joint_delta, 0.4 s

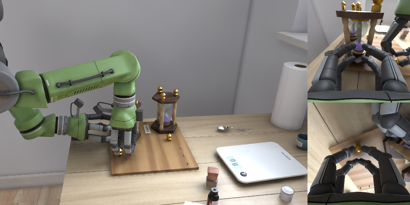R joints -25 -8 49 55 141 117 95, 462 -22 34, 0 0 -100, 34 94 0, 12, tips 18 -15 146, 18 13 146, -18 6 146, -18 -6 146. L joints -51 -19 -5 93 69 66 2, 437 85 49, 98 11 -17, 11 -99 1, 13, tips 18 15 146, 18 -15 146, -18 -15 147, -18 15 147. Torso joints 725. Base. Camera 414 -733 506, 16 90 -41, 99 -16 4

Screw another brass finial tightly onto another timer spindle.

R500498507501495510495488t500508497i500488495m500490495r500510495 L504501497493506494506501i500499501m500498501r500502500 B500500500
